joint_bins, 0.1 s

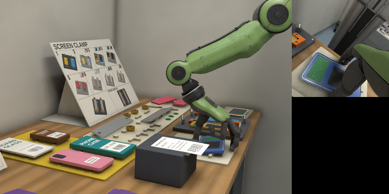R joints 27 -8 35 -100 -165, 377 -95 20, -2 -4 -100, -99 14 2, 85, tips 15 -4 124, 24 96 125, 6 96 125, -10 40 66. Torso joints 911. Base. Camera 426 898 345, 14 -97 -20, -99 -15 4

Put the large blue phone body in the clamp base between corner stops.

125 128 134 126 129 223 128 128 128 128 128 128 128 128 128 128 128 128 128 128 128 128
